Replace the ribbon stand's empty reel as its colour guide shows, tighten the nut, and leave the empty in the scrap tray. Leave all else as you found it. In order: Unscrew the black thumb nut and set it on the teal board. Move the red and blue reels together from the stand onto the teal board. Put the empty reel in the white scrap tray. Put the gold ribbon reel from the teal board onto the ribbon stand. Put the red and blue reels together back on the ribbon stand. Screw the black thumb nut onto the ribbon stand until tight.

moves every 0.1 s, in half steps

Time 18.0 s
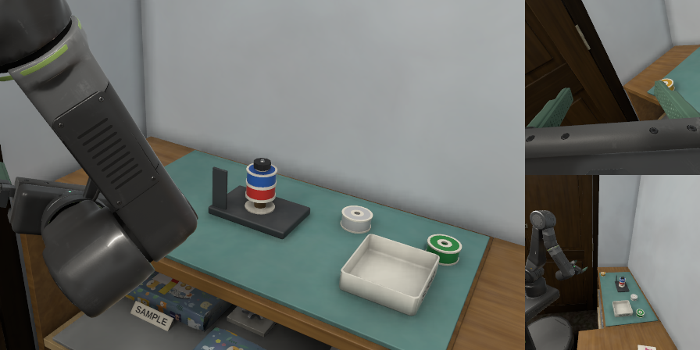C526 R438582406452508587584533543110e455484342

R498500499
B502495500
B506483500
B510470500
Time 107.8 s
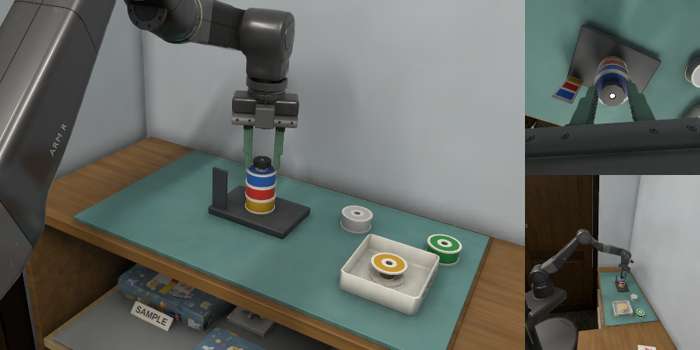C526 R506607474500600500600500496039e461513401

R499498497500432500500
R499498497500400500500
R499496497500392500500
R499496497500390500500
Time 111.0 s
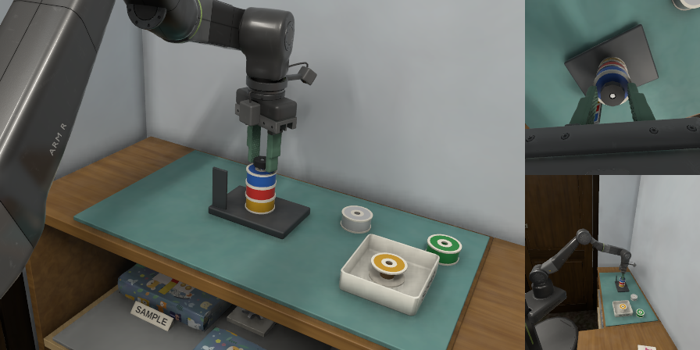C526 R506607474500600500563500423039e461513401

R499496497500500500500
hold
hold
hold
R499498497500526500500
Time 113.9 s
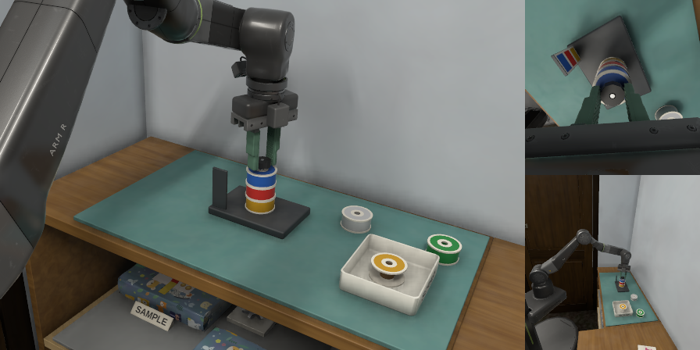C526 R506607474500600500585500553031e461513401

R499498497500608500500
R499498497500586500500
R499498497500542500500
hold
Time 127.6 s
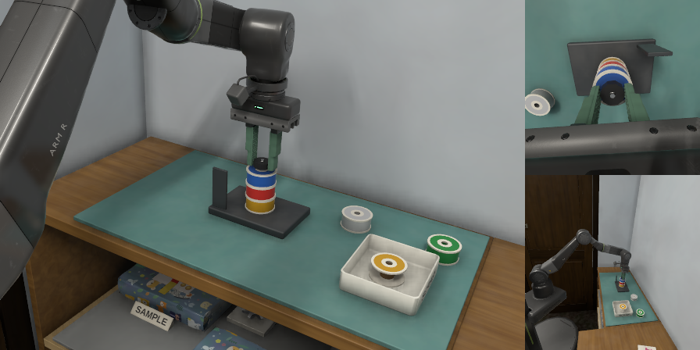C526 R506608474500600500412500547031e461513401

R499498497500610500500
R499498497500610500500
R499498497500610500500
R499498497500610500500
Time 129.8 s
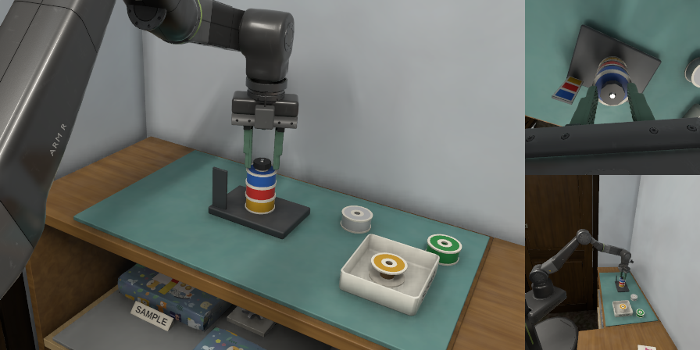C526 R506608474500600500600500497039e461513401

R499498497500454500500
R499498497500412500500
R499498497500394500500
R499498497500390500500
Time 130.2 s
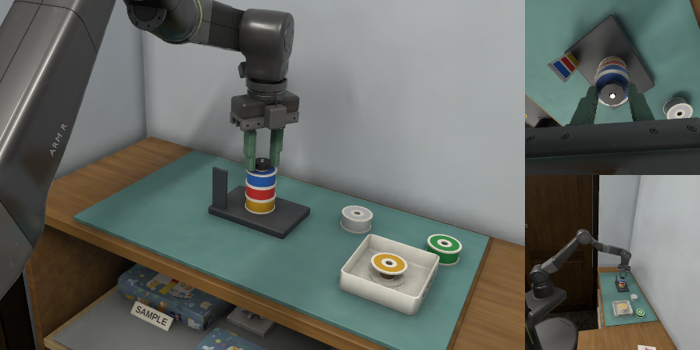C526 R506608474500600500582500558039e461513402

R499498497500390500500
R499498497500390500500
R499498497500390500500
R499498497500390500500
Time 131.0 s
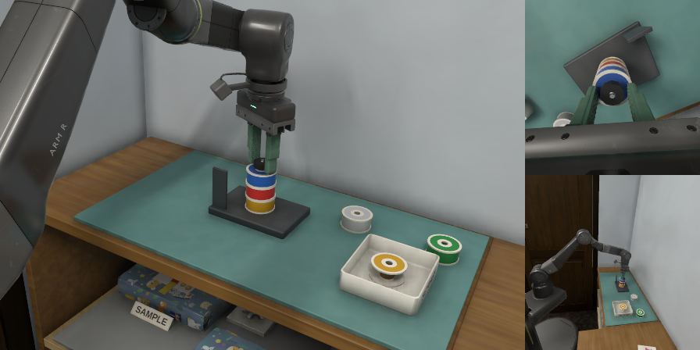C526 R506608474500600500434500575039e461513402

R499496497500392500500
R499498497500390500500
R499498497500390500500
R499498497500390500500
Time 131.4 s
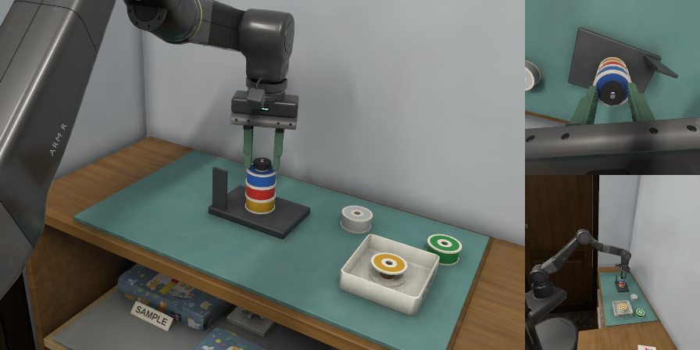C526 R506608474500600500401500512039e461513401

R499498497500390500500
R499498497500390500500
R499498497500390500500
R499498497500390500500
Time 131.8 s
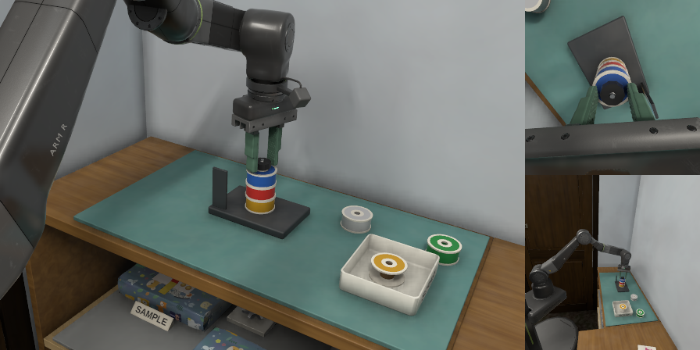C526 R506608474500600500432500426039e461513402

R498498499501390498500
R498498499501392498500
R499496497500392500500
R501498498500390500500
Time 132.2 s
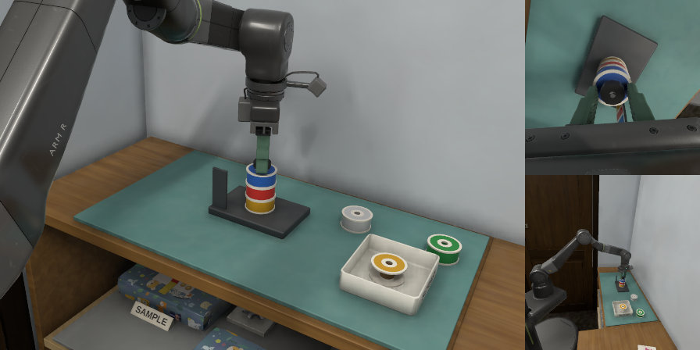C526 R506608474500600500509500400039e461513402

R501498498500390500500
R499498497500398500500
R499498497500436500500
hold
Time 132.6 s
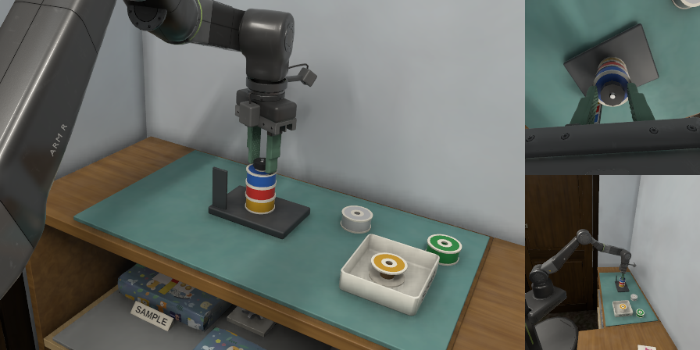C526 R506608474500600500562500422039e461513402

hold
hold
R499498497502500501461
hold
R499496497500500500500
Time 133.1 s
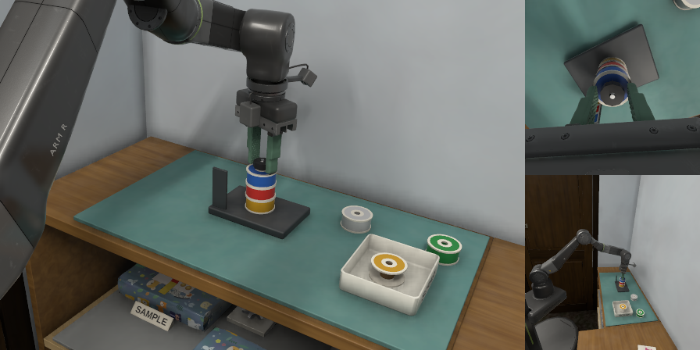C526 R506608474500600500564500423039e461513401

hold
hold
hold
R499498497500524500500
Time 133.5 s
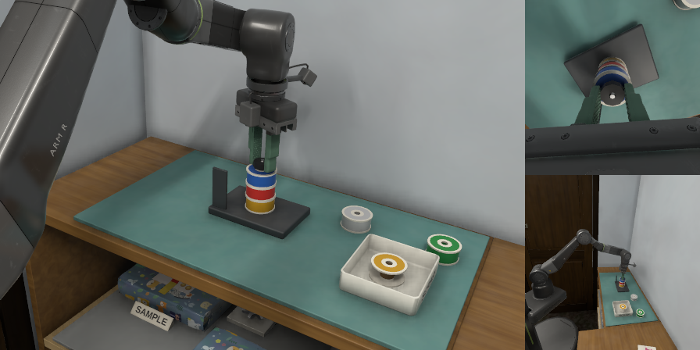C526 R506608474500600500564500423031e461513401

R499498497500566500500
R499498497500596500500
R499498497500604500500
R499498497500604500500
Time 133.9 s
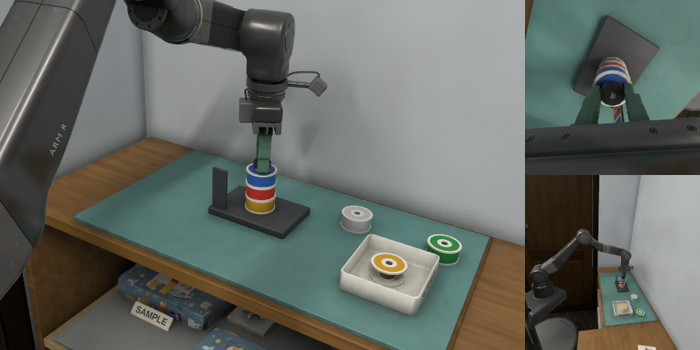C526 R506608474500600500496500400031e461513401

R499498497500604500500
R499498497500606500500
R498498499500606500500
R498498499500604500500
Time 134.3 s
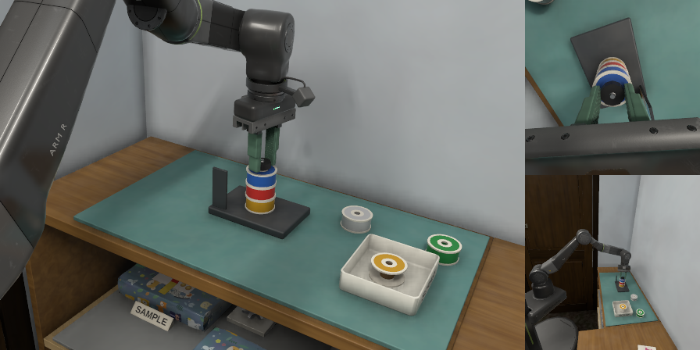C526 R506608474500600500425500434031e461513401

R498498499500604500500
R498498499500606500500
R498498499500606500500
R498498499500604500500
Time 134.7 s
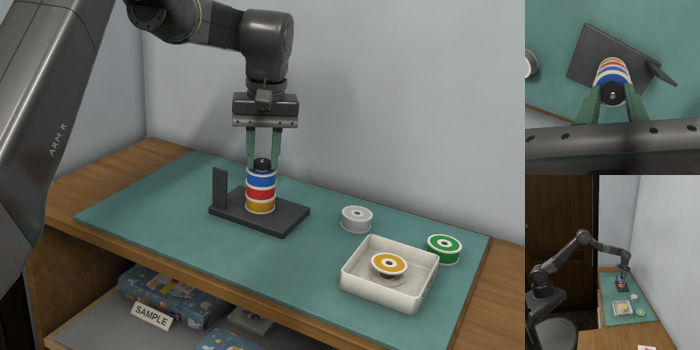C526 R506608474500600500400500508031e461513401

R498498499500604500500
R500498500502606501500
R500498500502606501500
R501498498502604501500
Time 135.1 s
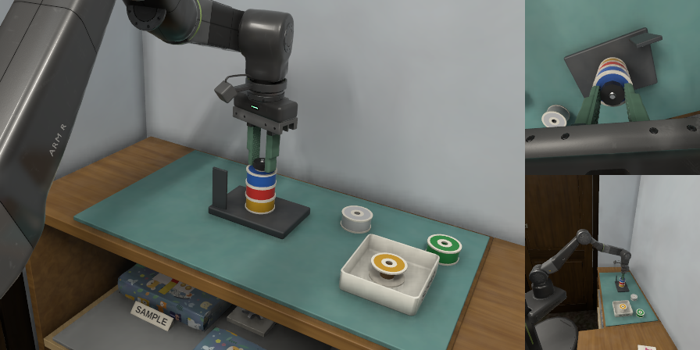C526 R506608474500600500429500570031e461513402

R501498498502604501500
R501498498502606501500
R501498498502606501500
R501498498502606501500
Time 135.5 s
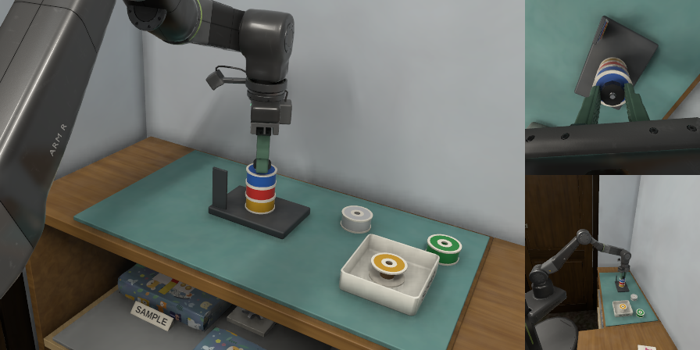C526 R506608474500600500500500600031e461513402

R501498498500606500500
R499498497500606500500
R498498499501606498500
R498498499501584498500
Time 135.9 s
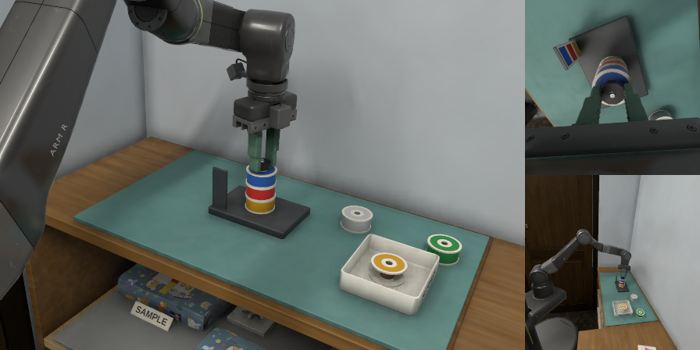C526 R506608474500600500576500565029e461513402

R498498499500542500500
hold
hold
R498498499502542501500
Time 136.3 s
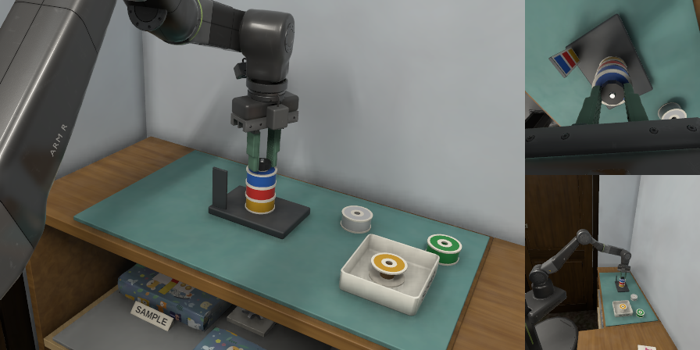C526 R506608474500600500584500554029e461513402

R498498499502572501500
R498498499500554500500
R499498497500522500500
hold
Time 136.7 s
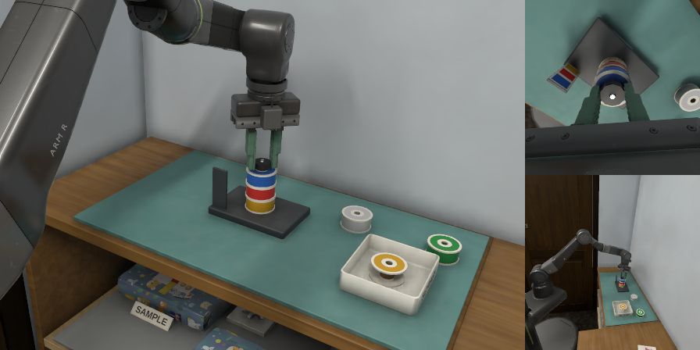C526 R506608475500600500596500528030e461513402

hold
R499498497500504500529
hold
hold
hold
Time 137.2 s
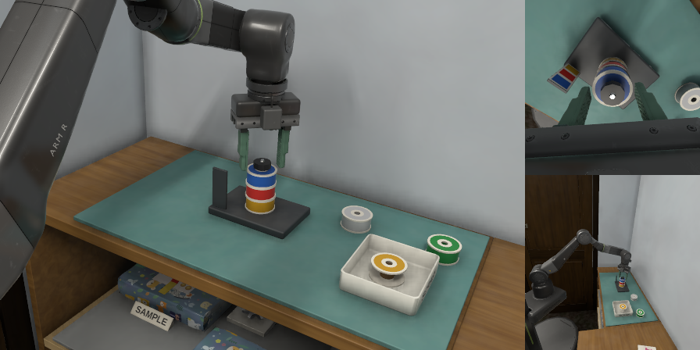C526 R506608474500600500596500526059e461513402

hold
hold
R499486497501500498500
R500462496503500497500
R494442489511500494500
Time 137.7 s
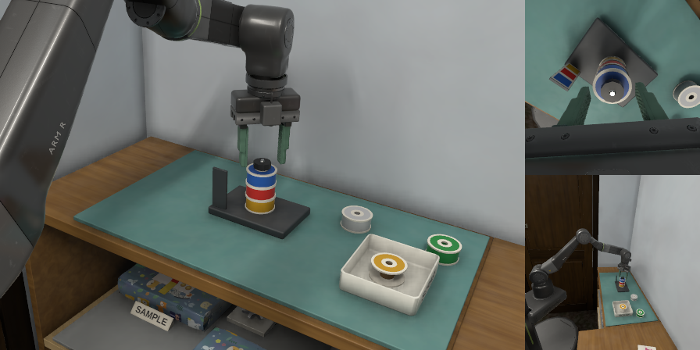C526 R506605474501600501597499526059e460511400

R488434477519500491500
R484438468525500487500
R483448464528500486500
R482458463529500485500
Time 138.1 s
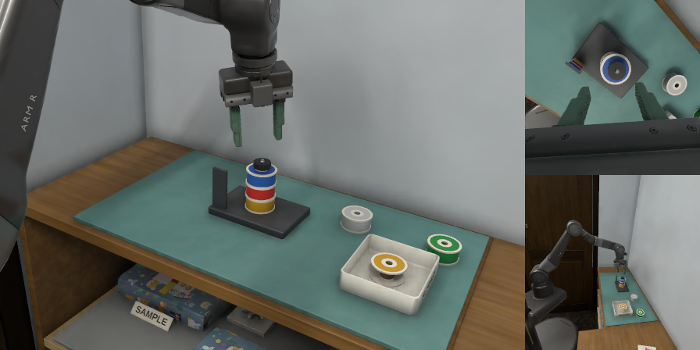C526 R504593470508598516596488525059e454496385

R482460463529500485500
R482460463528500486500
R482462463528500486500
R484468468523500488500
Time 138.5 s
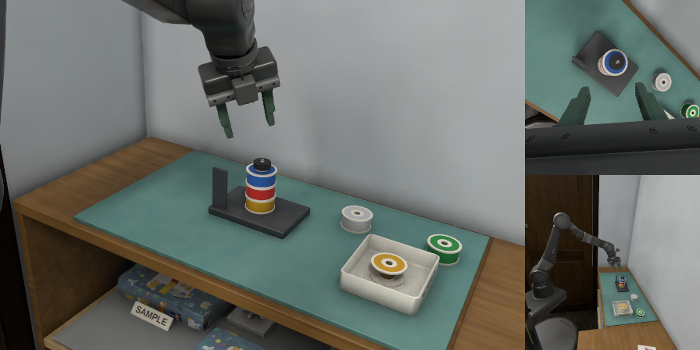C526 R499584461519590540594471520059e447485368

R488474477517500492500
R493486486509500495500
R496494494503500497500
hold
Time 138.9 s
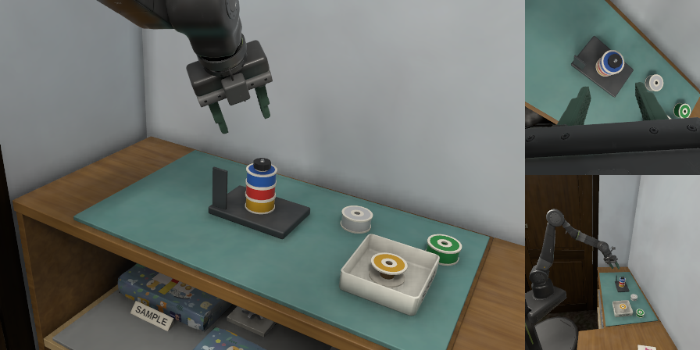C526 R498580458523585547592465517059e444482362

hold
hold
hold
hold
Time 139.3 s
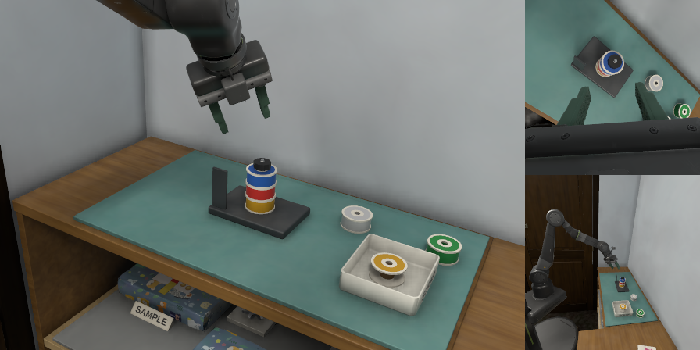C526 R498580458523585547592465517059e444482362

hold
hold
hold
hold
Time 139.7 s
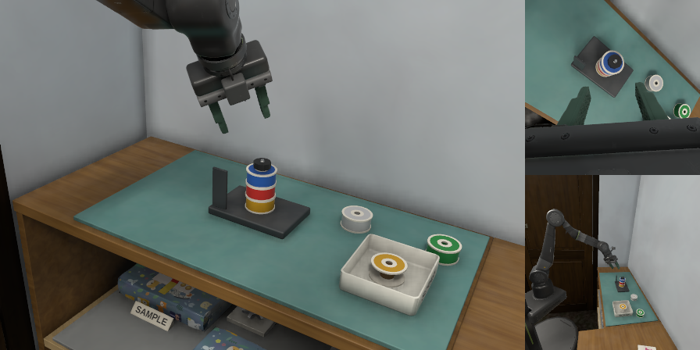C526 R498580458523585547592465517059e444482362

done
